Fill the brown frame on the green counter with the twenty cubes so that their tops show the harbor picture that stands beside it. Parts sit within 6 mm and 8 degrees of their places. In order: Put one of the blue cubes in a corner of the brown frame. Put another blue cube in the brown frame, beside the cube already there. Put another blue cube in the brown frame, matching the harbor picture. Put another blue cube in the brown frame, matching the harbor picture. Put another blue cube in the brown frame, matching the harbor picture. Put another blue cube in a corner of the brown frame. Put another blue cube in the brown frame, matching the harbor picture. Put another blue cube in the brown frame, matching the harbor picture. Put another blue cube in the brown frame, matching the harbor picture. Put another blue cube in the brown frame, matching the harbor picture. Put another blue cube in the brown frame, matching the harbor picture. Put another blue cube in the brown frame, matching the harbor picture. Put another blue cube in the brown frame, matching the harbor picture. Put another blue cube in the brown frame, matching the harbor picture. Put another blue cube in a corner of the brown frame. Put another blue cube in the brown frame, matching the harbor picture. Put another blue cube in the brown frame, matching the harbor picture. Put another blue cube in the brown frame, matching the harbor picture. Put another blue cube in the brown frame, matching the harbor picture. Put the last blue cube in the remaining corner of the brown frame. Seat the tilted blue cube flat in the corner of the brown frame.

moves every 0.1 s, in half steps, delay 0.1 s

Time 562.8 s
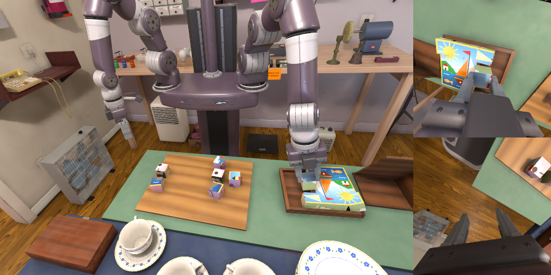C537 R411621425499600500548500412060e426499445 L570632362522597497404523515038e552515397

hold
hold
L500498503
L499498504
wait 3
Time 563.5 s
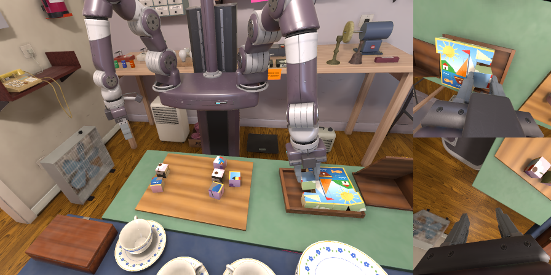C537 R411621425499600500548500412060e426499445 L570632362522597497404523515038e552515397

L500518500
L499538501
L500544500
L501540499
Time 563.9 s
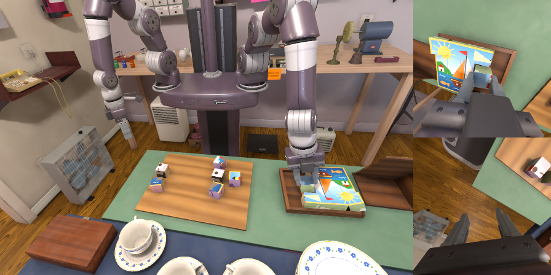C537 R411621425499600500548500412060e426499445 L570637362522597497404523515038e552518395

L504528499
L506518497
L504508499
L500504500
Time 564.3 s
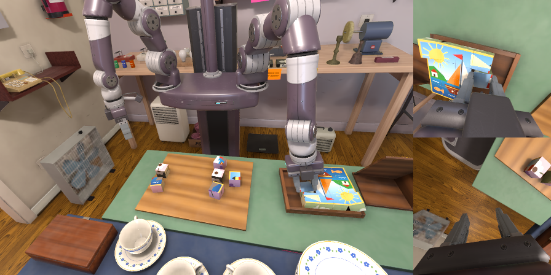C537 R411621425499600499548500412060e426499445 L571643362522597497404522515038e553523391

hold
hold
hold
L500498500
hold
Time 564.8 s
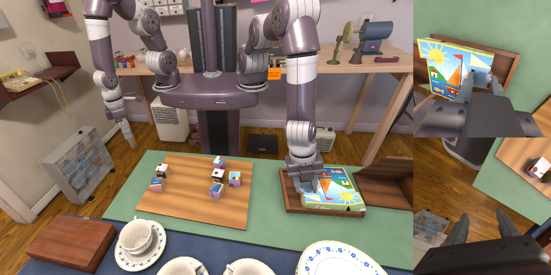C537 R411621425499600500548500412060e426499445 L571643362523597497404523515038e553524391

hold
hold
L500498503500500500500
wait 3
L501498501500500500522
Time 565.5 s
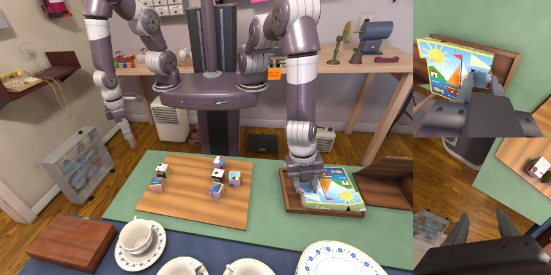C537 R411621425499600500548500412060e426499445 L571643362522597497404523515038e553524391

hold
hold
hold
L499494501
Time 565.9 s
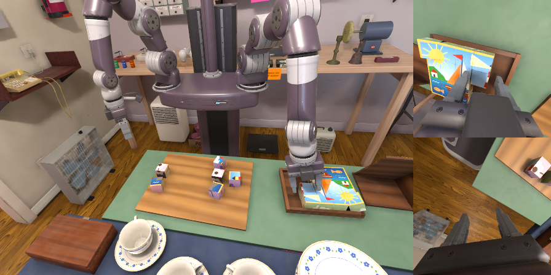C537 R411621425499600500548500412060e426499445 L571643362522597497404523515060e553524391

L499478501
L494464503
L470458509503500503500
L442464520506498506500
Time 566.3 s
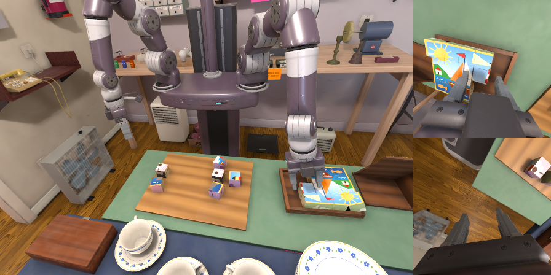C537 R411621425499600500548500412060e426499445 L568637362522598498404522515060e551519394

L417478530508498509500
L403492535511498512488
L396500536510496513500
L398500535510496513500
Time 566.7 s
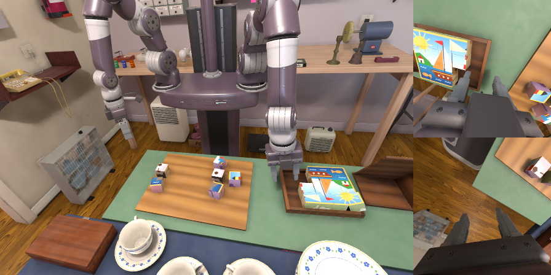C537 R411621425499600500548500412060e427499445 L552634367516599503402516515048e544515396

L399500536513498513500
L403500535511498512500
L410500534508498511500
L420500530508498511500
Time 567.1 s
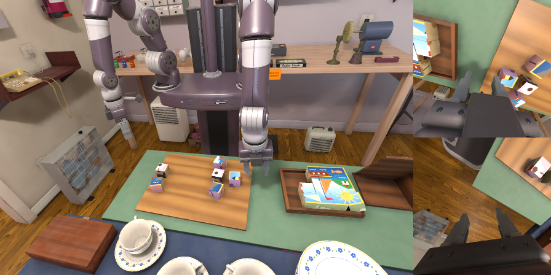C537 R411621425499600500548500412060e427499445 L532634374509599510401508513048e533515397

L432504524510498510500
L444510520508498509500
L463516514
L479520510501498504500
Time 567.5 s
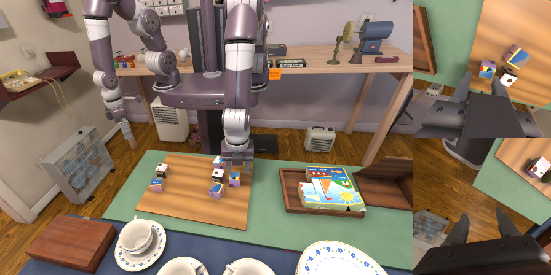C537 R411621425499600500548500412060e427499445 L518635379504599516401502512048e525516398

L491514506
hold
hold
hold
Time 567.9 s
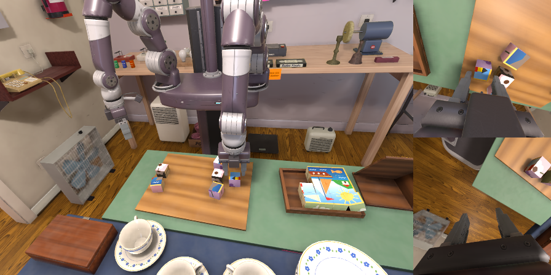C537 R411621425499600500548500412060e426499445 L516638379502599516401501512048e524518397

L500502497
L499506496
L500510497
L503514503
L503518506
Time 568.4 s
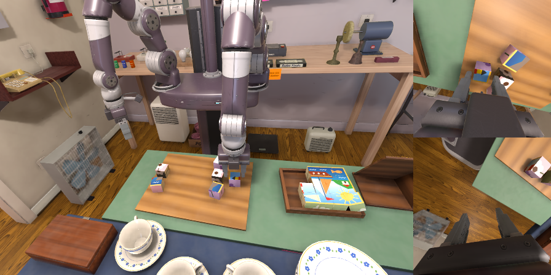C537 R411621425499600500548500412060e426499445 L516639379502599516401500512048e523519396

L503522506
L501516504
hold
hold
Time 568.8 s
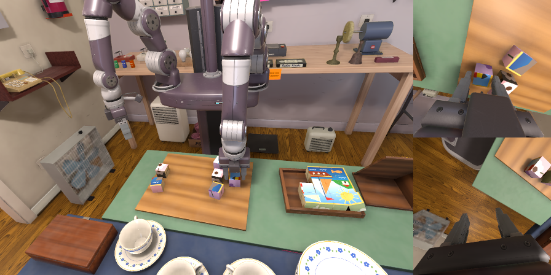C537 R411621425499600500548500412060e426499445 L516644379502599516401501512048e523522394

L501498501500500500460
L501498501500500500460
L500498500500500500490
L500498500500500500490
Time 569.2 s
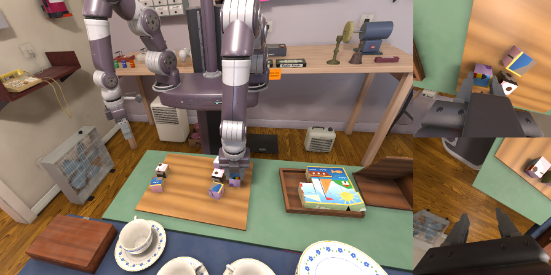C537 R411621425499600500548500412060e426499445 L516644379502599516401501512038e523522394

L501498501500500500490
hold
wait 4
R517504489500508500500 L501476501
R534510472500520500500 L501454501
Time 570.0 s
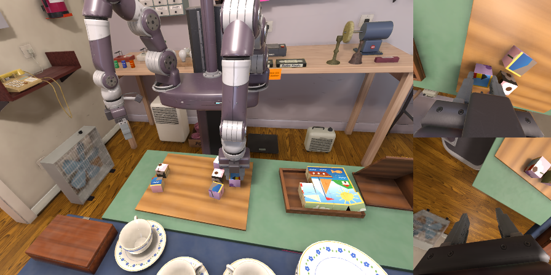C537 R411621425499600500548500412060e426499445 L516643379503599517401501512038e523522394

R550516460500528500500 L507442499499496501500
R559518454500534500489 L513442496497488500500
R564520452499536499500 L523454489494476500500
R566520447499536499500 L536470482492464500500
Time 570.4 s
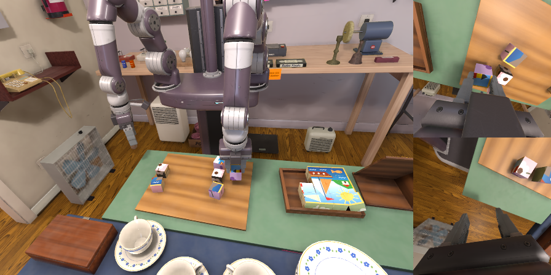C537 R422625416499600500527500404049e433502436 L518632378501599514400501506038e527512400

R566520447499538499500 L549484475489452503500
R566520447497538500500 L557490473487446504500
R567522449497536500500 L561494471487442504500
R563522450499536499500 L563496470489442505500
